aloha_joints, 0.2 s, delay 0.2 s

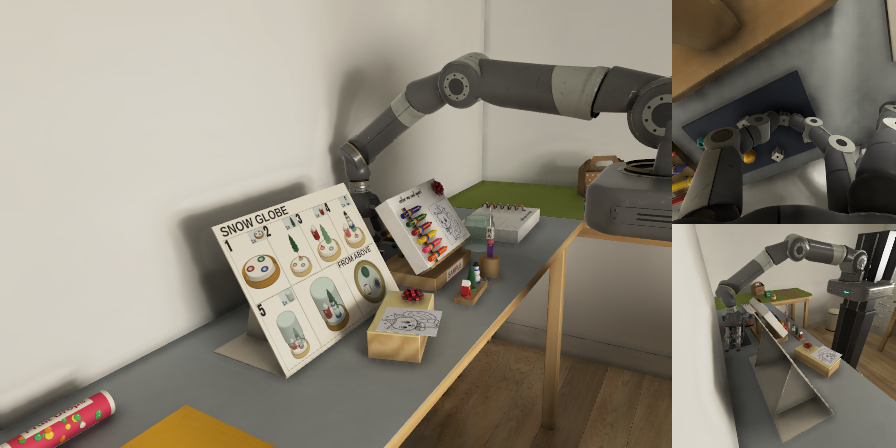R joints 3 74 -13 50 -4 73 -95, 762 -93 30, -8 4 -100, 50 87 0, 11, tips 0 -18 176, 30 122 159, 0 16 177, -30 121 160. Torso joints 835. Camera 4 1113 518, 56 -79 -27, -82 -56 -6
[0.049, 1.295, -0.219, 0.878, -0.075, 1.266, -1.665, 0.07, 0.000, -0.018, 0.176, 0.030, 0.122, 0.159, 0.000, 0.016, 0.177, -0.030, 0.121, 0.160, 0.835]

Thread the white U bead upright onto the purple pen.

[0.049, 1.295, -0.219, 0.878, -0.075, 1.266, -1.665, 0.00, 0.000, -0.009, 0.172, 0.030, 0.110, 0.169, 0.000, 0.003, 0.172, -0.030, 0.109, 0.169, 0.835]
